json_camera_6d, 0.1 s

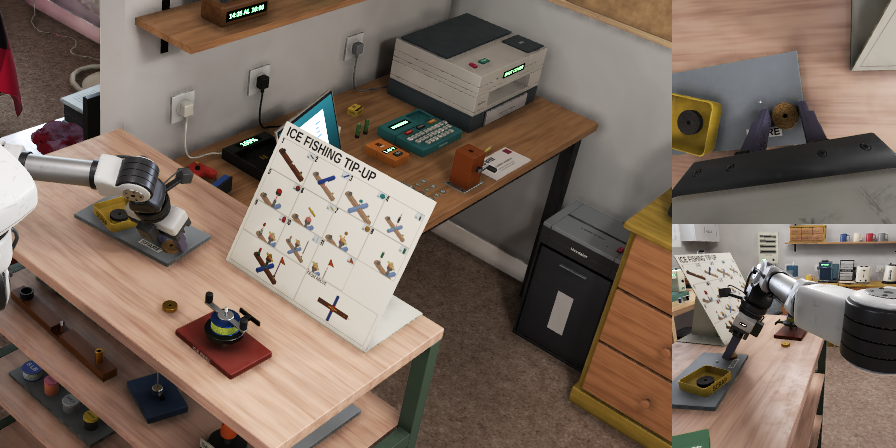R -321 33 1955, 13 50 86, 87 36 -34, 40. Camera 1959, 13 -83 -55
{"arm": {"position": [-0.321, 0.033, 1.955], "rotation": [0.480, -0.785, 0.391, 0.868, 0.361, -0.340], "gripper": 0.040}}

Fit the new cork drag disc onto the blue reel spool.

{"arm": {"position": [-0.321, 0.033, 1.955], "rotation": [0.481, -0.785, 0.391, 0.868, 0.361, -0.341], "gripper": 0.029}}
